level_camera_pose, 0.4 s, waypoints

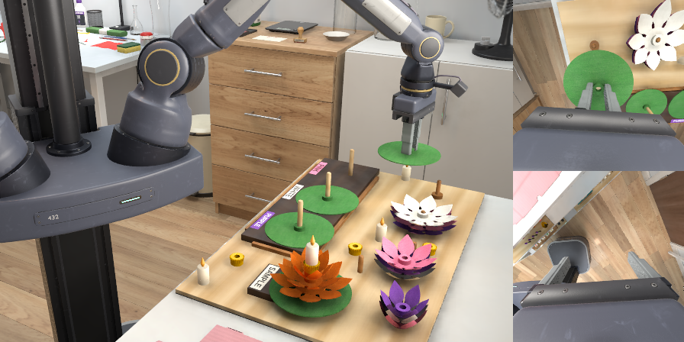R -521 302 524, 0 100 0, -87 0 -49, 110. L 333 469 1144, 0 100 0, -62 0 -78, 21. Base. Camera 585, 0 42 91, 100 0 0
R370576381500600500413500451110 L583617536500600500438500422021 B500500500

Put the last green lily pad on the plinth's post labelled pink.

L556618549500600500438500422016
